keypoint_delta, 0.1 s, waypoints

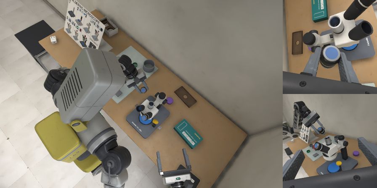R 192 810 98, -12 7 99, 99 1 12, 110. L 74 881 448, 53 79 -30, -84 43 -34, 35. Base. Camera 1170, 6 90 43, 100 -7 0

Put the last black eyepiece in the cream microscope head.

R500500500500500500500500499 L481484441516486499460515467 B500500500
